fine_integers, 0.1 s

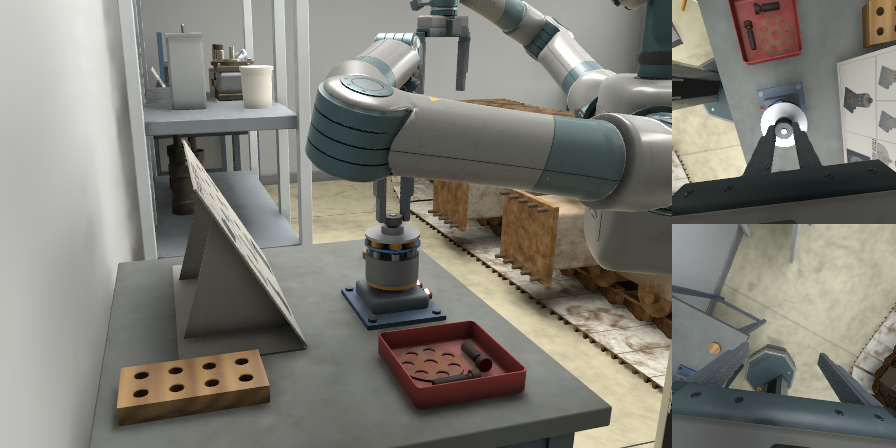R 441 -459 333, 0 0 -100, -64 -77 0, 128. L 458 110 171, 0 0 -100, 88 47 0, 31. Base. Camera 291 1117 470, 24 -92 -30, -97 -25 -1
44137,-45885,33258,-29485,10747,-37,12800,45813,11042,17050,16222,26892,15,3062,0,0,0

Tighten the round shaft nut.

44113,-45876,33266,-29488,10746,-37,12800,45829,11045,16980,15994,27044,21,4062,3,13,1
